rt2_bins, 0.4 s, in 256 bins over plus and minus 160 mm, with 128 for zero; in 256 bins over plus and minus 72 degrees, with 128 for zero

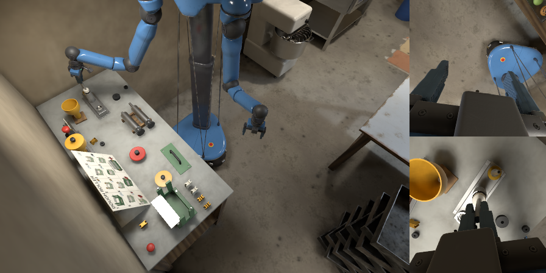R 288 -696 245, 5 -23 -97, -98 -21 0, 11. L 351 441 175, 0 0 -100, 0 -100 0, 94. Base. Camera 1135 342 1380, -50 -12 -86, -26 97 1

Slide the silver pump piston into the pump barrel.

0 128 128 101 128 128 128 255 128 128 128 128 128 128 0 128 128 128
